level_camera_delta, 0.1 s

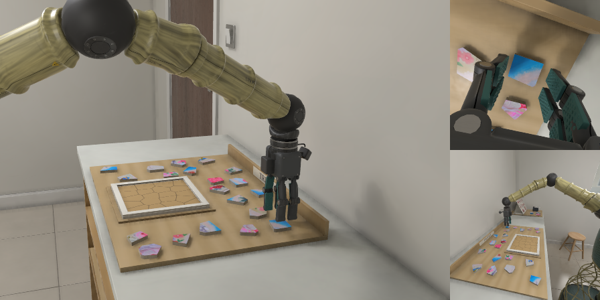R 138 480 1106, -1 100 0, 34 0 -94, 55. Camera 1342, 0 29 96, 100 -2 0

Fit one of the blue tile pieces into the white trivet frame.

R501502502500500499500
